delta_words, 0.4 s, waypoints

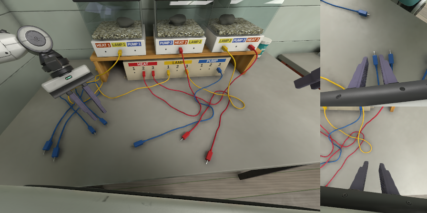R 402 200 243, 2 93 38, 100 0 -7, 30. L -238 359 256, 36 89 -28, -61 0 -79, 30. Base. Head 4 51. Camera 414, 0 78 63, 100 0 0

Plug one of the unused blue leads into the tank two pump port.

R right 0 L left 2 down 37 near 1 tipaway 0 B500500500
